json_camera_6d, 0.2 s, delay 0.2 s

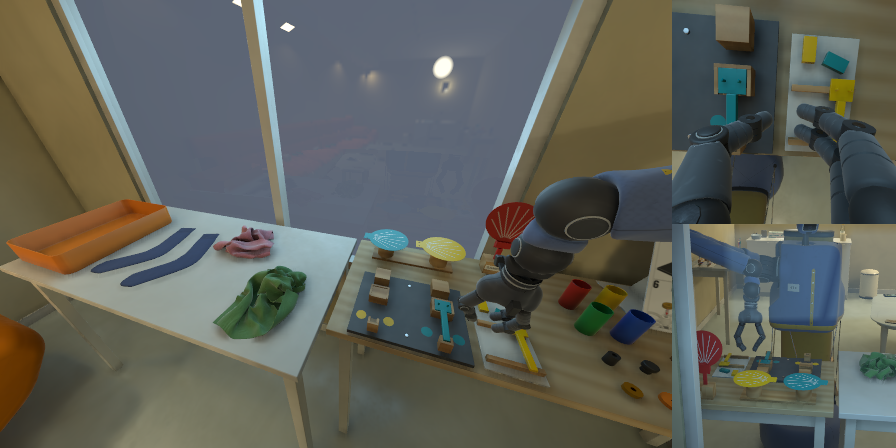R 375 237 563, 10 72 69, 95 14 -28, 30, tips 0 -27 176, 15 26 178, -15 25 178. Camera 579, -1 -87 -50
{"arm": {"position": [0.375, 0.237, 0.563], "rotation": [0.293, -0.679, 0.673, 0.951, 0.135, -0.278], "gripper": 0.030, "thumb": [0.000, -0.027, 0.176], "index": [0.015, 0.026, 0.178], "middle": [-0.015, 0.025, 0.178]}}

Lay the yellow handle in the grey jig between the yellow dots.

{"arm": {"position": [0.451, 0.252, 0.542], "rotation": [0.292, -0.684, 0.668, 0.952, 0.142, -0.271], "gripper": 0.030, "thumb": [0.000, -0.027, 0.176], "index": [0.015, 0.025, 0.178], "middle": [-0.015, 0.025, 0.178]}}
